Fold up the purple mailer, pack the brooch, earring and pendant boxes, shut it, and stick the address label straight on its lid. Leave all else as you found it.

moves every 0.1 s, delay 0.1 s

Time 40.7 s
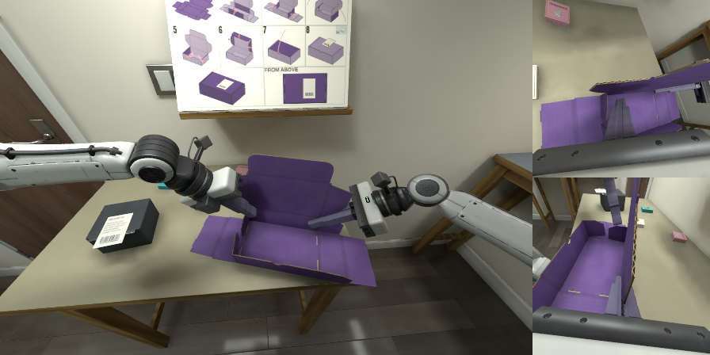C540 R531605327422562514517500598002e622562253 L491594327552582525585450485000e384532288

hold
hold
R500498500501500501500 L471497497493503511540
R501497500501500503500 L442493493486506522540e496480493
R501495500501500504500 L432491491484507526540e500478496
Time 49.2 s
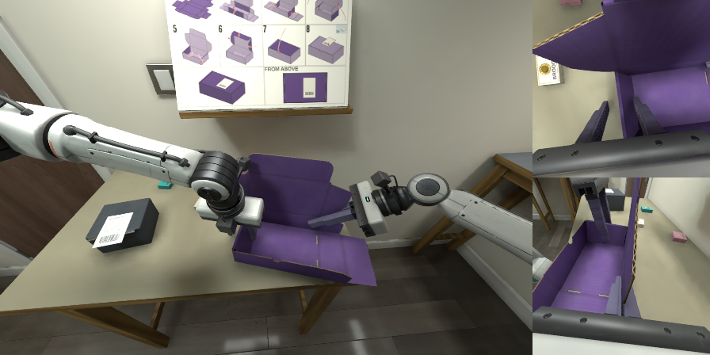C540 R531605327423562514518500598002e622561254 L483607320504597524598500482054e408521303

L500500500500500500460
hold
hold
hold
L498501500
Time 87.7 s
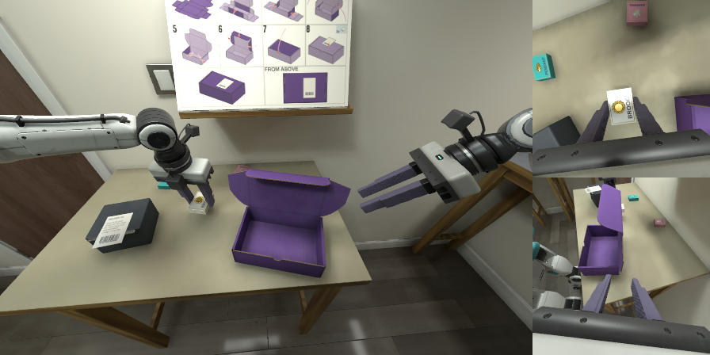C540 R557578324435575514531509595045e623563251 L451598341503598521599500488051e386524289

L517476470
L524486463
L528493461
L534497465500501500500
L541499471e529486520
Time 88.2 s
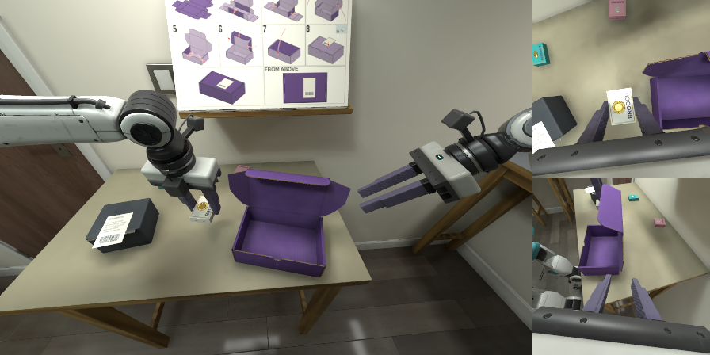C540 R557578324435575514531509595045e623563252 L463589324502598521599501488051e388518289

L546500479499502499500e539486523
L549500485e544488523
L550500489e548492522
L550500492500502500500e550493519
L550501494e549495515
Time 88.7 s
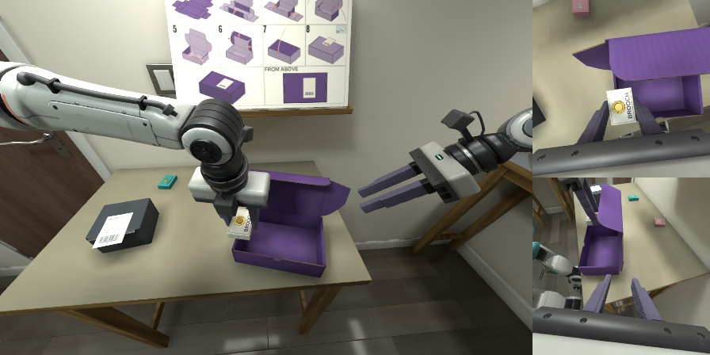C540 R557578324435575514531509595045e623563252 L488589315502598521599501486051e410511301

L549501495500502499500e548497511
L547501495
L544502494500501499500
L536508495500501499500
L527512497
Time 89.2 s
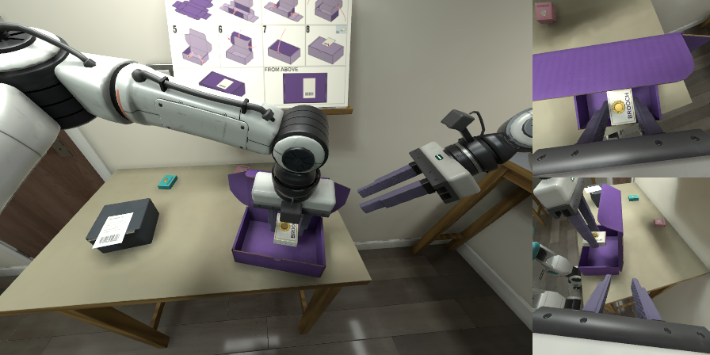C540 R557578324435575514531509595045e623563252 L514590311503598520599501483051e437510307

L514509499500501499500
hold
hold
hold
L500513500
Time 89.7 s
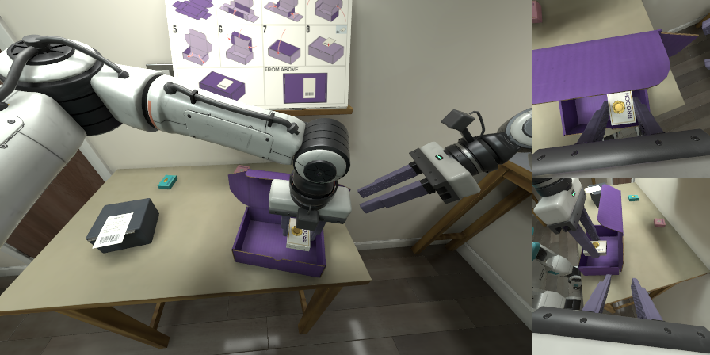C540 R557578324435575514531509595045e623563252 L519593311504598520598500482051e444512308

L500527500e505511503
L500533500e506513503
L500531500
L500526500
L500519500
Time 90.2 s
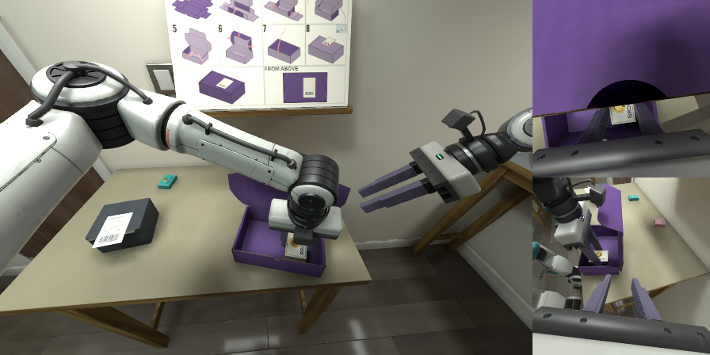C540 R557578324435575514531509595045e623563252 L519607311504598520598500482051e446518309

L500511500
hold
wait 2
L500502500500500500517
hold
hold
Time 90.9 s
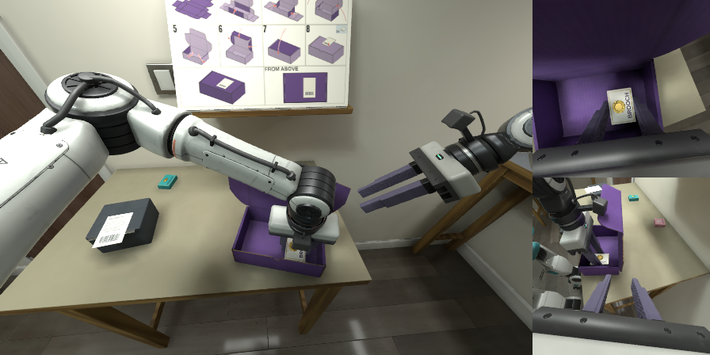C540 R557578324435575514531509595045e623563252 L519611311504598520598500482051e446521310

hold
hold
hold
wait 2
L500490500
L500472500
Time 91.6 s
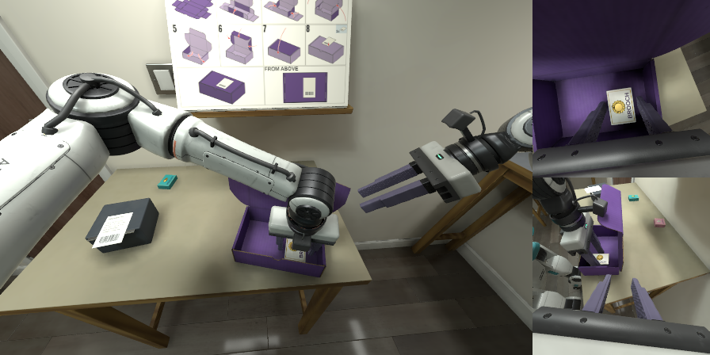C540 R557578324435575514531509595045e623563252 L519611311504598520598500482068e447521310

L492462502501500500500
L479463506503500500500e475475494
L464471512504501499500
L452480516506501499500
L444488519507501499500
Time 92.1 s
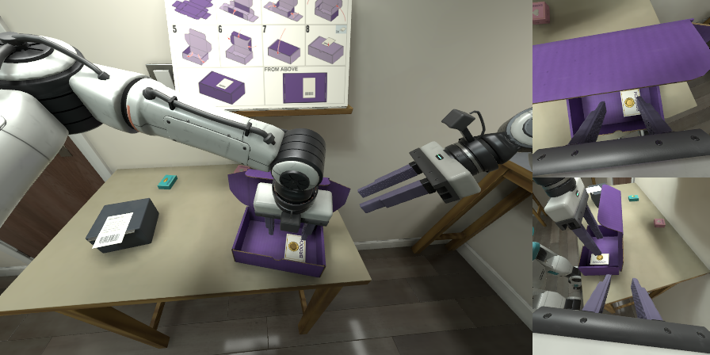C540 R557578324435575514531509595045e622563252 L510594314505597524598500482068e435511307

L440493520507501499500
L438495522507501499500e432504475
L438496524508501499500e433508468
L441496529509501498500e438515463
L446497537510501498500e448519463
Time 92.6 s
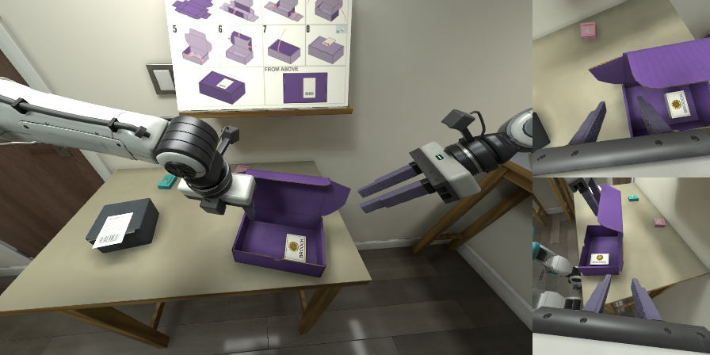C540 R557578324435574514531509595045e623563252 L478590325509592537598499479068e398513295

L455498547511501499500
L468498557512501498500
L483499563512501498500
L495501566512501498500e507506510
L506504564511501498500e516503519
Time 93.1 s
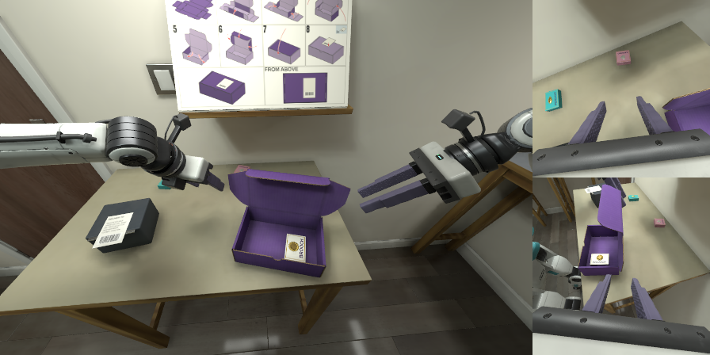C540 R557578324435575514531509595045e623563252 L457589352514582555597499476068e381523283

L512507559510501498500e521505523
L519512549508501498500e525506525
L525518537505501499500
L530522528
L532524523
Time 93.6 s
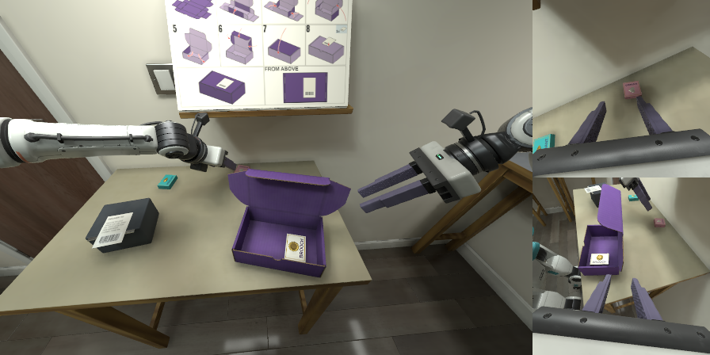C540 R557578324435575514531509595045e623563252 L463594381518573566597500474068e392525295

L527520515
L515510506
hold
hold
hold
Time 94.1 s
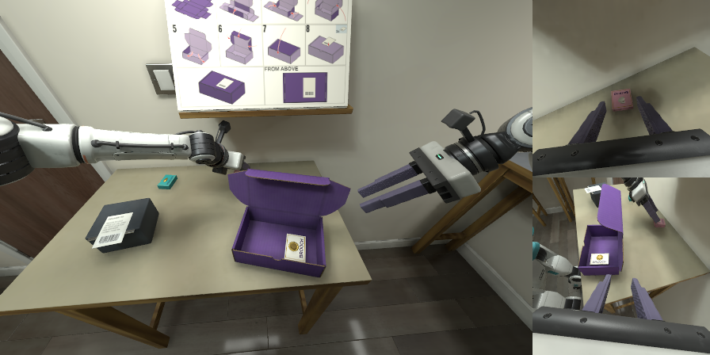C540 R557578324435575514531509595045e623563252 L473602388518572567597500474068e403530302

hold
L501505505
L502511510500499500500
L503514512500498500500
L503513511
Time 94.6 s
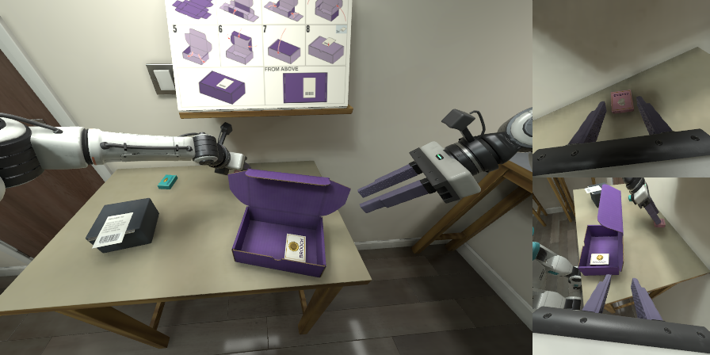C540 R557578324435575514531509595045e623563252 L474605391517572567597500475068e405531303

L503512511501499500500
L502512511
L502507507500499499500
hold
hold
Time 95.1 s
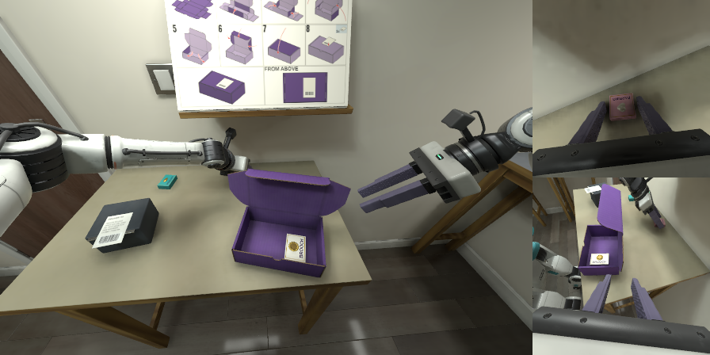C540 R557578324435575514531509595045e623563252 L475610396516572568597500477068e410535306

hold
L500500500500500500479
hold
hold
hold
hold
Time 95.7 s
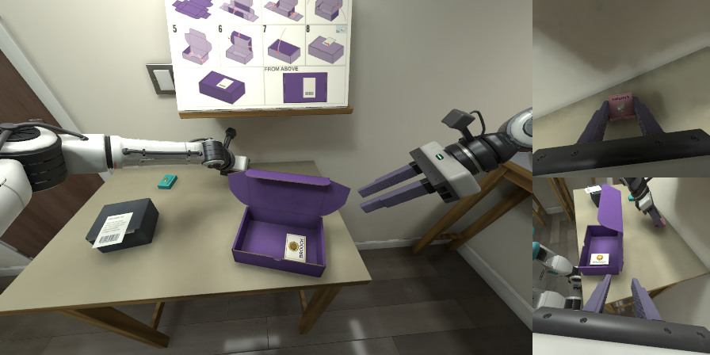C540 R557578324435575514531509595045e623563252 L475610396516572568597500477051e410535306

hold
L498492492500500500494e494491497
L495483484
L492479481
L489478481
L483477481
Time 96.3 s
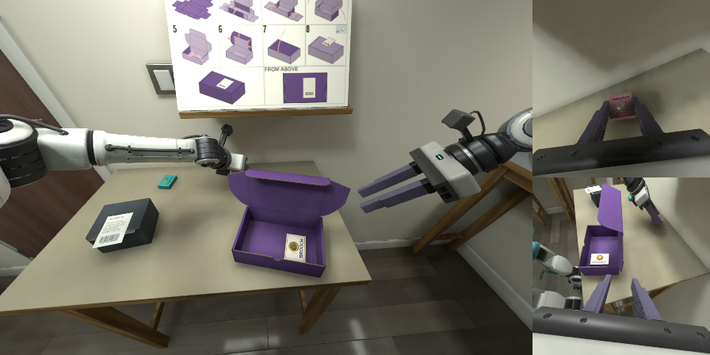C540 R557578324435575514531509595045e623563252 L473604390516572568597500477050e405531303

L477476480
L475477477499500501500
L476480472497500501500e473488477
L480485464495499501500e477489478
L485491457493499501500e478492478
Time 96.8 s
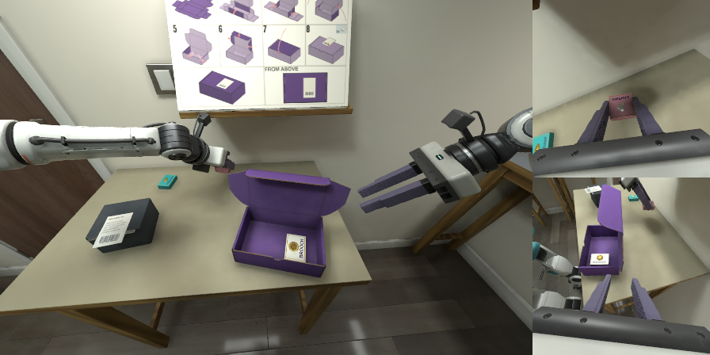C540 R557578324435575514531509595045e623563252 L462592378516573567597500477050e390525292

L489495452492499501500e482495480
L492498448491499502500e485495482
L495499446490500502500
L496500446490500502500
L499501446490499502500
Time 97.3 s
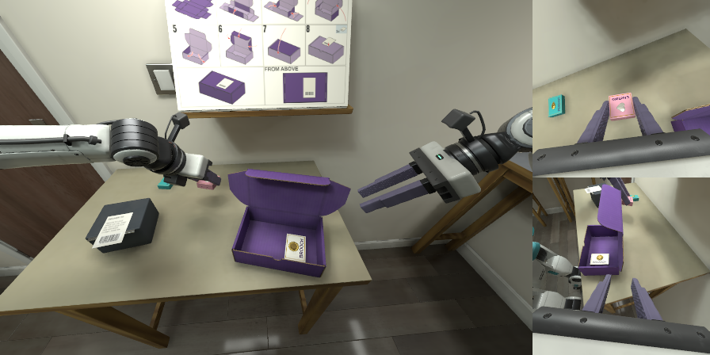C540 R557578324435575514531509595045e623563252 L456588351514582556598499478050e380522281

L504500447491499501500
L516500452494499501500e508489506
L528500461e521482520
L540500476502499501500
L548500490506498500500
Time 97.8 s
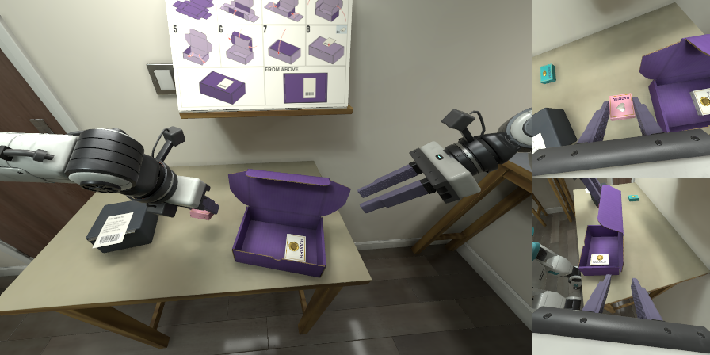C540 R557578324435575514531509595045e623563252 L462588325511588547598499480050e381519282

L551500499509499498500
L552499504511500497500e560491534
L550499505512500497500e562495529
L546501505510500498500e560499522
L538506504508500498500e549505516
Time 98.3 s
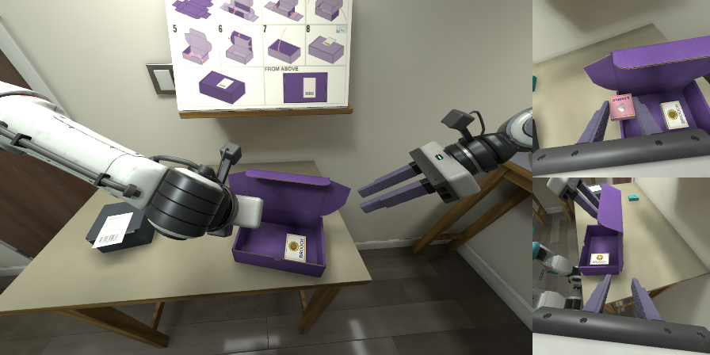C540 R557578324435575514531509595045e623563252 L489588324511578561598500482050e413512303

L528511502506500498500e538510511
L515508501504500499500e522506506
L504503501
hold
hold
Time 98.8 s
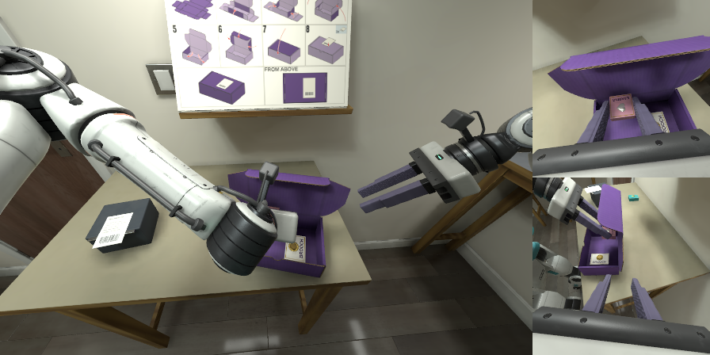C540 R557578324435575514531509595045e623563252 L501591325512572569598500483050e430514308

hold
L500514500
L500528500
L500533500
L500531500e507518505
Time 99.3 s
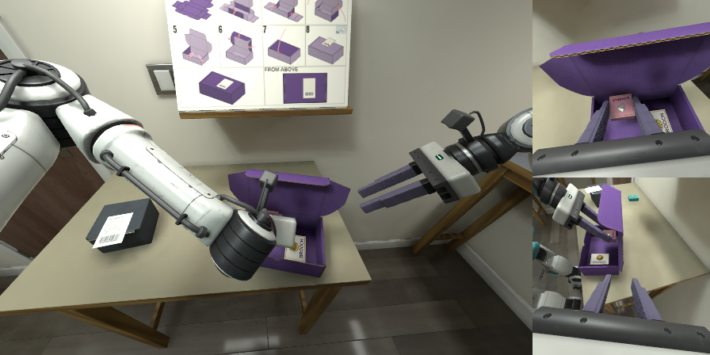C540 R557578324435575514531509595045e623563252 L501597325512572569598500483050e431519309

L500526500e508514503
L500519500
L500510499
hold
hold
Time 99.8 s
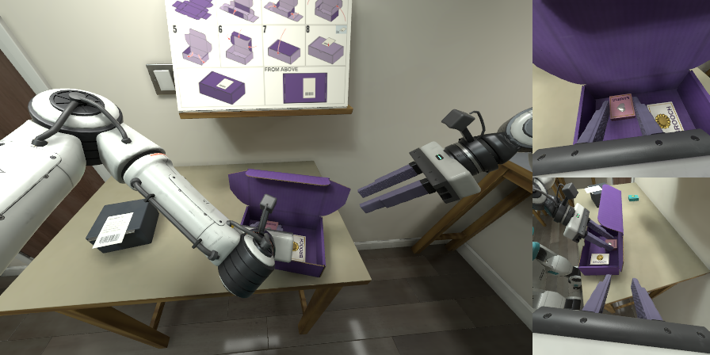C540 R557578324435575514531509595045e623563252 L501609326512571570598500483050e435526311

hold
L499503499498500500515
hold
hold
hold
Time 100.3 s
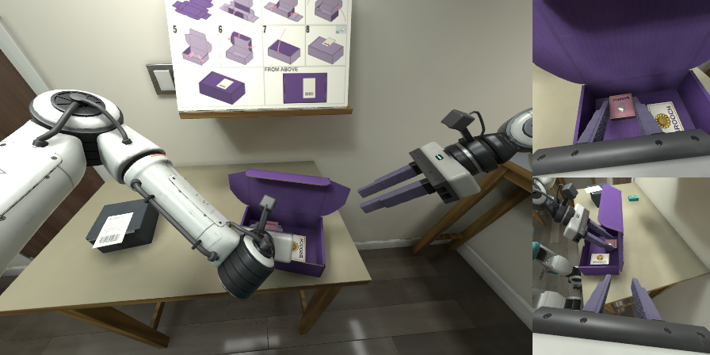C540 R557578324435575514531509595045e623563252 L501609326512571570598500483050e435526311

L500501500
hold
hold
L500500500
L500490500
L500472500
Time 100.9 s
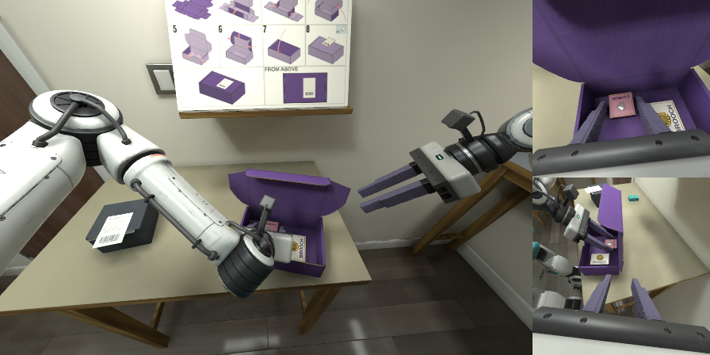C540 R557578324435575514531509595045e623563252 L501610325512572569598500483065e435526311

L489462502499498500500e482473492
L472466505498494499500e466475489
L457474508497490498500e453483486
L447481510496488497500e445489480
L442486510496486497500e440496476
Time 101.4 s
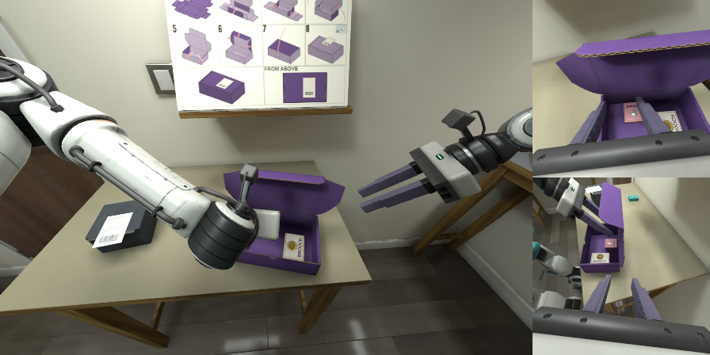C540 R557578324435575514531509595045e623563252 L490593327508573567600498491065e420516306

L438489510496485497500e439501469
L435490511496485497500e440503461
L434490511495485497500
L433491511495484497500
L432492512495483497500
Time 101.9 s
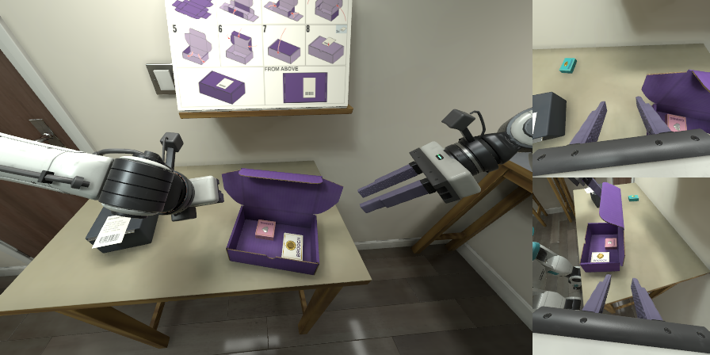C540 R557578324435575514531509595045e623563252 L456587333496579561598491518065e386517287

L433492514495482497500
L434493516495481497500e476515465
L435495520494479496500e486510476
L437496524493476495500e494504489
L445499530492473495500e505495509
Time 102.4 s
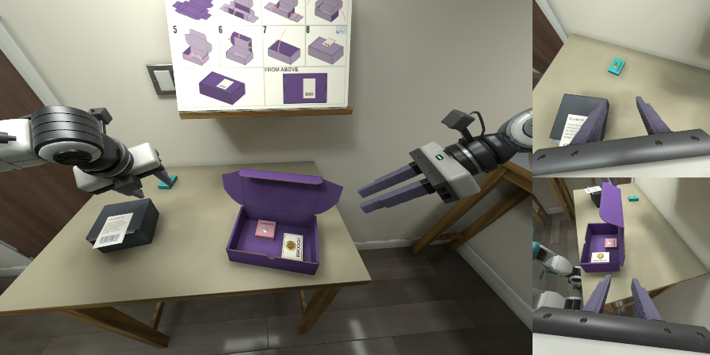C540 R557578324435575515531509595045e623563252 L420583341483586549585487551065e369526266

L457503538491470494500e517486529
L471507542491469494500e527482541
L488510541492471494500e535485547
L500511539493474495500e541491548
L505512537494477496500e545498547
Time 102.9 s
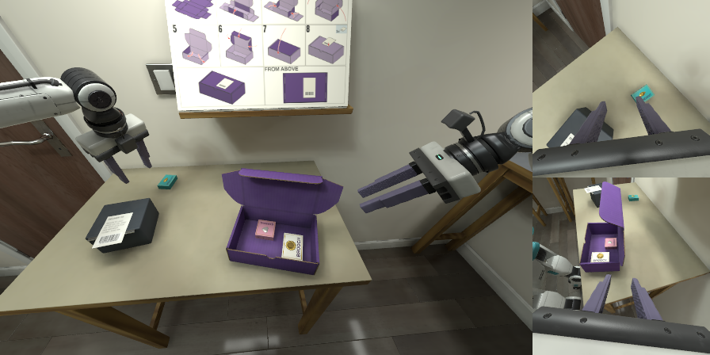C540 R557578324435575514531509595045e623563252 L399585360476595521545491589065e379520280

L508516532495480496500e543506540
L509519528496482497500e544511535
L511523523497485497500
L516531512499491499500
L517534503500497500500
